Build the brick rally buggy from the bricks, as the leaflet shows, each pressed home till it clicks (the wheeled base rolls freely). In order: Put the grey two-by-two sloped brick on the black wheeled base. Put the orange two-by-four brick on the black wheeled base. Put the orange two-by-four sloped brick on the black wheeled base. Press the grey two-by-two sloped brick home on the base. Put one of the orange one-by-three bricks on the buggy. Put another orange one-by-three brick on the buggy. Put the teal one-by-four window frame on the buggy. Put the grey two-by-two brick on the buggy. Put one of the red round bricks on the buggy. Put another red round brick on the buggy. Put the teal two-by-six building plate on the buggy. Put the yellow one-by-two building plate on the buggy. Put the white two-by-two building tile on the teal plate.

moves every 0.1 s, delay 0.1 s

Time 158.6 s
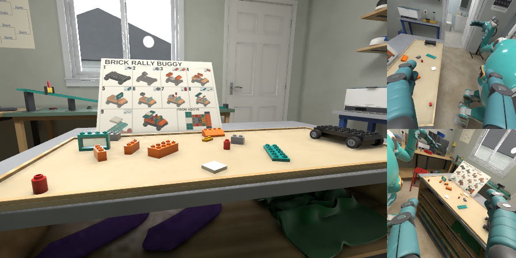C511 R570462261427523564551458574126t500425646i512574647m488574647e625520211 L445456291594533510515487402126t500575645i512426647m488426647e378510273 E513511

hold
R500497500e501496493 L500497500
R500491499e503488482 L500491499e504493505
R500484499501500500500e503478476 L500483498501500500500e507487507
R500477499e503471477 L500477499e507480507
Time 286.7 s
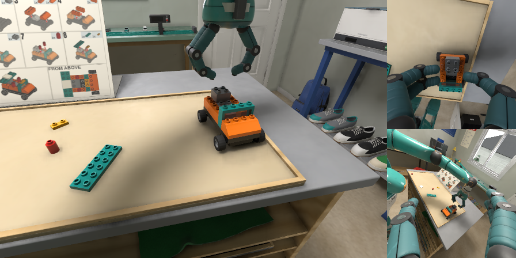C536 R564459268418523553540457581126t500425646i512574647m488574647e629509202 L513531341499600498595502532039t500529630i512473630m488473631e457467294 E505535

hold
hold
hold
B500497502
B501493505
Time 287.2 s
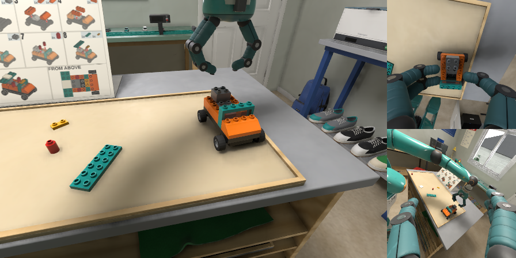C536 R564459268418523553540457581126t500425646i512574647m488574647e629509202 L513530341499600498595502532039t500529630i512473630m488473631e457466294 E505535

B502488509
B503483512
B504479515
B505475518
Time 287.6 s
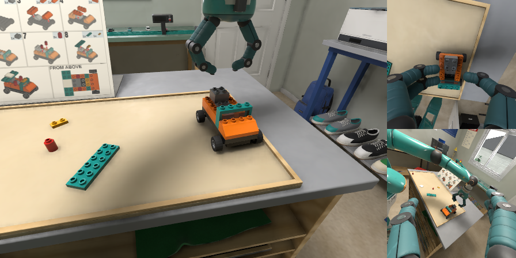C536 R564459268418523553540457581126t500425646i512574647m488574647e629508202 L513530341499600498595502532039t500529630i512473630m488473631e457467294 E505535

B505472521
B506469523
B506467524
B507464526
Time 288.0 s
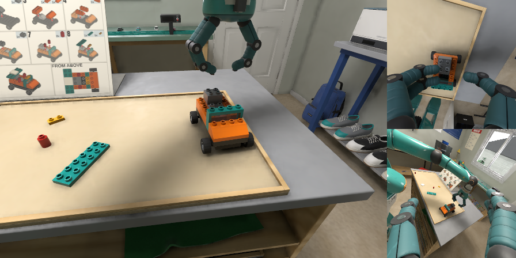C536 R564459268418523553540457581126t500425646i512574647m488574647e629508202 L513530341499600498595502532039t500529630i512473630m488473631e457467294 E505535

B507463527
B507463527
B507464527
B507465526
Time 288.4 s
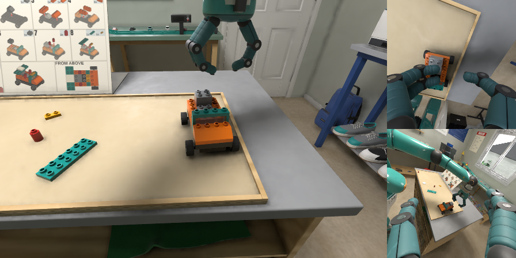C536 R564459268418523553540458581126t500425646i512574647m488574647e629508202 L513530341499600498595502532039t500529630i512473630m488473631e457467294 E505535

B506466524
B506468523
B505471521
B504475519
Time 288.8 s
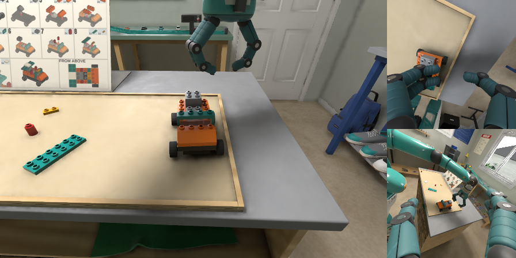C536 R564459268418523553540458581126t500425646i512574647m488574647e629508202 L513530341499600498595502532039t500529630i512473630m488473631e457467294 E505535

B504479516
B503483513
B502487509
B502492505
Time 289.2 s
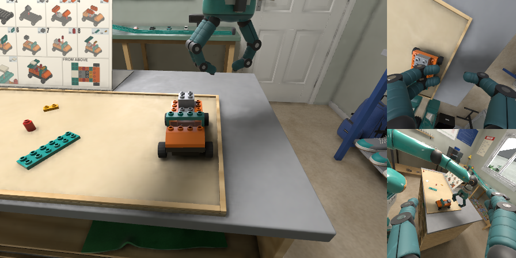C536 R564459268418523553540458581126t500425646i512574647m488574647e628508202 L513530341499600498595502532039t500529630i512473630m488473631e457467294 E505535

hold
hold
hold
hold
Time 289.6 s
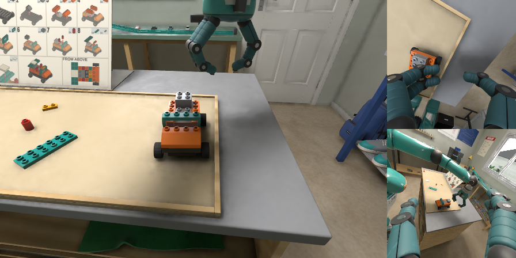C536 R564459268418523553540458581126t500425646i512574647m488574647e629508202 L513530341499600498595502532039t500529630i512473630m488473631e457467294 E505535

hold
hold
hold
hold
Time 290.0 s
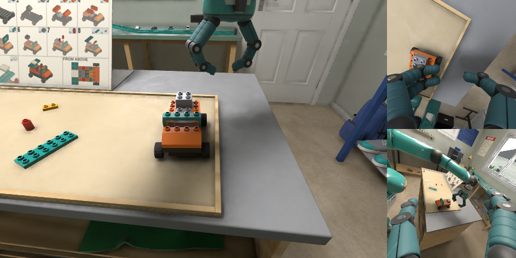C536 R564459268418523553540457581126t500425646i512574647m488574647e629509202 L513530341499600498595502532039t500529630i512473630m488473631e457467294 E505535

Lt500501502i500498502m500498502
Lt500510509i500488510m500488510
Lt500525516i500471517m500471517
Lt500539514i500465514m500465514
Li500470506m500470506
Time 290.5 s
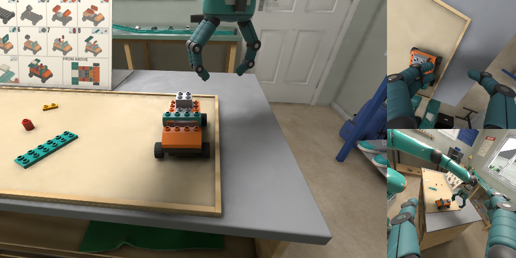C536 R564459268418523553540458581126t500425646i512574647m488574647e629509202 L513530341499600498595502532076t500545643i512453645m488453645e457467294 E505535

Lt500521500i500484501m500484501
Lt500510498i500490499m500490499
hold
hold
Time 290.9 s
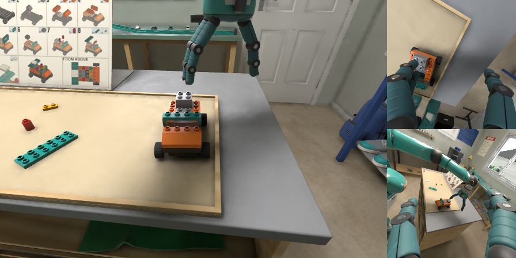C536 R564459268418523553540457581126t500425646i512574647m488574647e629509202 L513530341499600498595502532126t500574646i512428647m488428647e457467294 E505535

L494497499503500498500t500489500i500509500m500509500
L488495498507500496500t500487500i500512500m500512500
L479495496512501494500t500489500i500511500m500511500
L475497494515503493500t500492499i500510499m500510499
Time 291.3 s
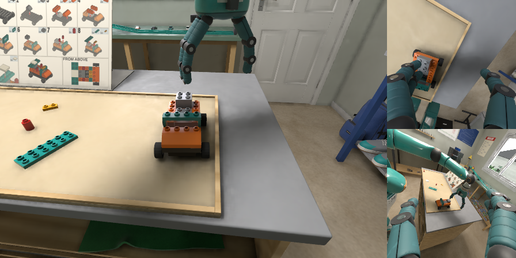C536 R564459268418523553540457581126t500425646i512574647m488574647e629509202 L508528341504600509595494531108t500563646i512438647m488438647e443465296 E505535

L473498493516503492500t500494500i500511500m500510500
L469499491517504493500t500494500i500511500m500511500
L459500489521505494500t500494500i500512500m500512500
L450500488523505496500t500493500i500512500m500511500
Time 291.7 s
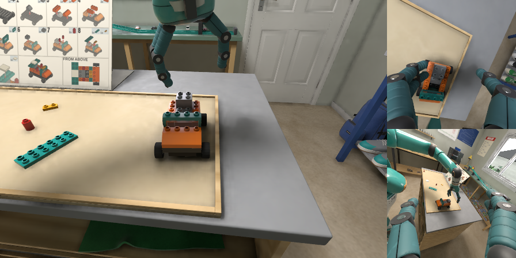C536 R564459268418523553540458581126t500425646i512574647m488574647e629509202 L496528338513594531595479523091t500557646i512449647m488449647e423464295 E505535

L443500486523505499500t500492500i500512500m500511500
L440500486521505503500t500492500i500512500m500512500
L438501490517504507500t500492500i500512500m500512500
L438501496514503510500t500491500i500512500m500512500e458492467
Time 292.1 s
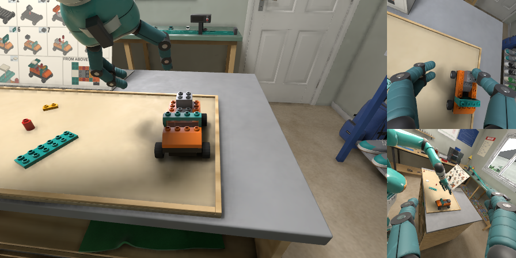C536 R564459268418523553540457581126t500425646i512574647m488574647e629509202 L471528333515579559597475508068t500548646i512463647m488462647e395463283 E505535

L437500503509502513500t500491500i500512500m500512500
L436500506504501515500t500489500i500505500m500506500
L436501501498501516500t500488500i500505500m500506500
L435501493495501516500t500488500
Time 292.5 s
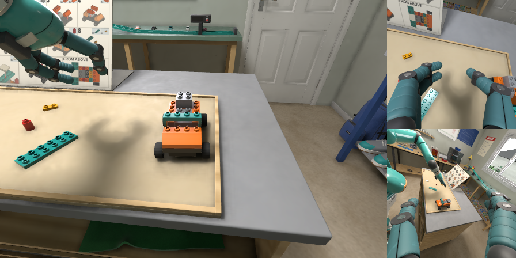C536 R564459268418523553540458581126t500425646i512574647m488574647e629509202 L439528333500575566600497503043t500534646i512474647m488474647e376457265 E505535

L435501489494501515500t500499499m500503499e478480466
L436501488495501514500t500498499i500504499m500504499e483482467
L436501489497501514500t500498500i500501500m500501500
L435501488498501515500t500494500i500502500m500502500
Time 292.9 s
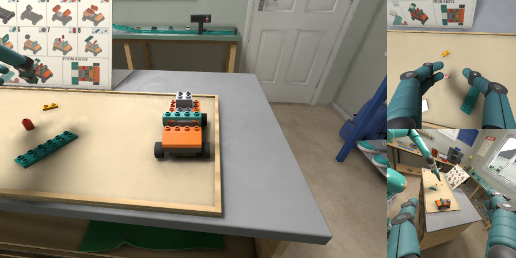C536 R564459268418523553540457581126t500425646i512574647m488574647e629509202 L414528329487578562599516501035t500530645i512478646m488478646e370451254 E505535

L437504487499501515500i500501500
L437502484499501516500i500499500m500499500
L441502477495502514500
L443502471491502512500
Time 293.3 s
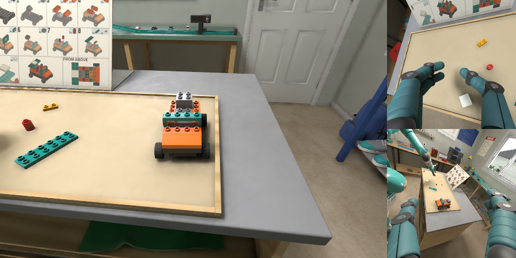C536 R564459268418523553540458581126t500425646i512574647m488574647e629509202 L386529321471575560593538498029t500525645i512478647m488478646e364447239 E505535

L442503473486502508500
L441505479481503504500
L441506486479504499500
L444506490478504494500
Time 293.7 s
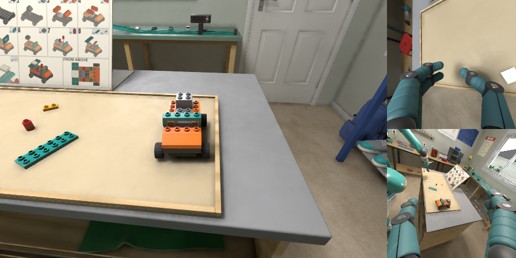C536 R564459268418523553540457581126t500425646i512574647m488574647e629509202 L360531310466584543588544484030t500524645i512477647m488477647e362443226 E505535

L449506492478504490500
L455508493479505487500
L462511494481506486500
L470515496483505486500
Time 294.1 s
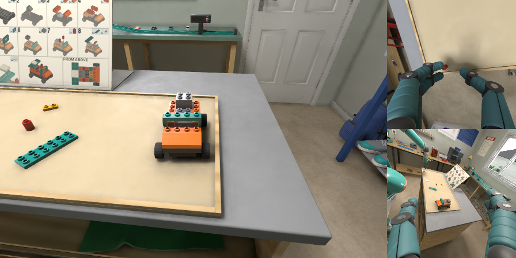C536 R564459268418523553540457581126t500425646i512574647m488574647e629509202 L339534306483597516592521468030t500524645i512477647m488477647e362444230 E505535

L477517497486503486500e508521540
L485519498492502491500e507519530
L492518501497501497500
L497515498
